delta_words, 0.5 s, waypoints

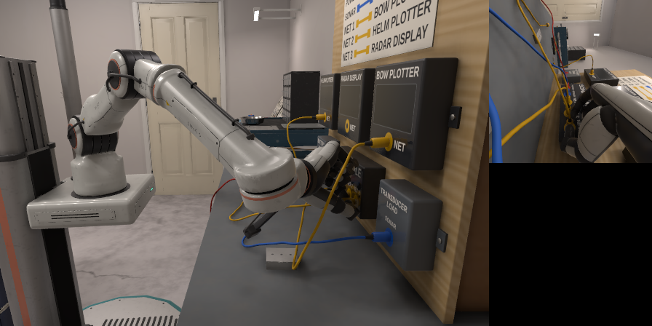R 225 238 623, 81 54 22, -1 -36 93, 1, tips 25 51 153, 27 82 156, 9 64 89, -14 61 79, -31 60 72. Base. Camera 1175, 0 23 97, 100 1 0

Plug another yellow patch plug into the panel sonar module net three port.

R right 8 away 2 cw 1 close 1t503519491i502483490m500500499r500500500l500500499 B500500500
